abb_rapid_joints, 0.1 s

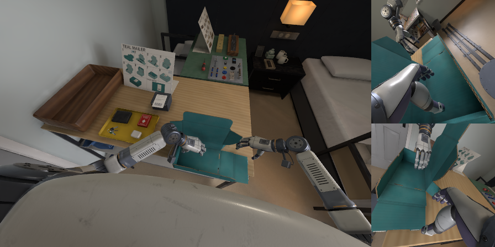R joints 2 46 -16 95 89 -67 -61, 414 -260 942, -11 20 -97, 40 90 14, 81, tips 15 0 125, 21 95 126, 4 98 126, -12 97 122, -28 97 106. L joints 10 26 -45 112 45 -68 -39, 359 24 935, 7 2 -100, -8 100 1, 82, tips 15 2 124, 21 -95 126, 4 -95 126, -13 -95 122, -27 -96 106. Torso joints 903. Base. Head 11 57. Camera 118 14 1601, 53 11 -84, 20 -98 0
T_ROB_R: MoveAbsJ [1.9,45.8,-16.0,94.5,89.4,-66.6,-60.6], vmax, fine, tool0;
T_ROB_R: g_MoveTo 81.4;
T_ROB_R: Set_thumb [15.2,0.0,125.1];
T_ROB_R: Set_index [21.0,95.3,125.8];
T_ROB_R: Set_middle [4.1,97.5,125.6];
T_ROB_R: Set_ring [-12.4,96.8,121.9];
T_ROB_R: Set_little [-27.6,96.9,106.1];
T_ROB_L: MoveAbsJ [9.9,26.2,-44.7,111.8,44.8,-67.6,-39.4], vmax, fine, tool0;
T_ROB_L: g_MoveTo 81.9;
T_ROB_L: Set_thumb [14.6,1.7,124.4];
T_ROB_L: Set_index [21.5,-95.4,125.8];
T_ROB_L: Set_middle [3.8,-95.2,125.6];
T_ROB_L: Set_ring [-12.7,-95.5,121.9];
T_ROB_L: Set_little [-27.4,-96.3,106.4];
Set_torso [902.8];
Set_base [0.0,0.0,0.0];
Set_head [11.4,57.4];

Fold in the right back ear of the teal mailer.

T_ROB_R: MoveAbsJ [15.0,37.8,-21.2,77.1,92.9,-74.7,-75.3], vmax, fine, tool0;
T_ROB_R: g_MoveTo 76.8;
T_ROB_R: Set_thumb [15.2,0.0,124.1];
T_ROB_R: Set_index [21.0,93.3,125.8];
T_ROB_R: Set_middle [4.0,95.3,125.6];
T_ROB_R: Set_ring [-12.4,95.2,121.9];
T_ROB_R: Set_little [-27.6,95.7,106.3];
T_ROB_L: MoveAbsJ [8.1,25.5,-44.7,107.4,44.5,-63.8,-43.1], vmax, fine, tool0;
T_ROB_L: g_MoveTo 87.4;
T_ROB_L: Set_thumb [14.6,4.5,124.5];
T_ROB_L: Set_index [21.4,-98.0,125.7];
T_ROB_L: Set_middle [3.8,-98.1,125.6];
T_ROB_L: Set_ring [-12.7,-99.5,121.9];
T_ROB_L: Set_little [-28.2,-99.2,105.8];
Set_torso [904.2];
Set_base [0.0,0.1,0.0];
